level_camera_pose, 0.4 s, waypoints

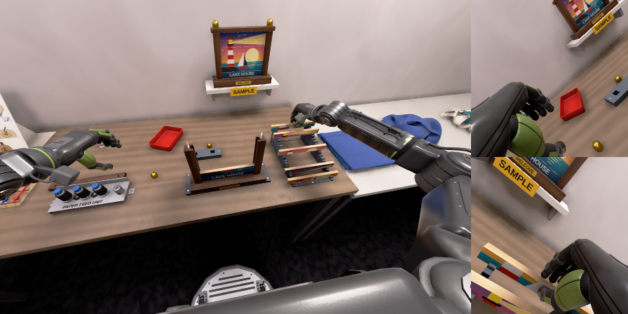R 272 429 603, -6 94 34, -17 -35 92, 12, tips 15 33 125, 21 59 126, 4 60 126, -12 61 122, -28 63 110. L -354 330 307, 3 91 42, -7 42 -90, 49, tips 14 -15 124, 20 -78 126, 4 -79 125, -12 -79 122, -28 -81 109. Base. Camera 553, 0 74 67, 100 0 0
R568607401494594534483465592012t500500500i500500500m500500500r500500500l500500500 L411582327503591542493542410049t500500500i500500500m500500500r500500500l500500500 B500500500

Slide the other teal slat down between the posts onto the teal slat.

R568610401494594534483465592000t500504499i500495499m501498500r500491500l500491500 L411583327503591542493542410049
